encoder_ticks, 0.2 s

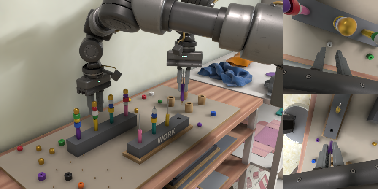R joints 111 -12 -108 91 -59 23 -103, 428 116 154, -7 12 -99, 87 50 0, 10. L joints 102 24 -127 67 -66 23 -43, 636 318 80, -2 0 -100, -7 100 0, 25. Torso joints 698. Base. Camera -70 906 521, 60 -70 -39, -76 -65 0
3314,1906,819,3079,1381,2305,880,10,3210,2322,608,2805,1302,2308,1563,25,698,0,0,2048

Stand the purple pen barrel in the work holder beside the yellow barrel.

3309,1884,820,3055,1383,2307,883,8,3179,2323,613,2802,1326,2280,1524,25,698,0,0,2048
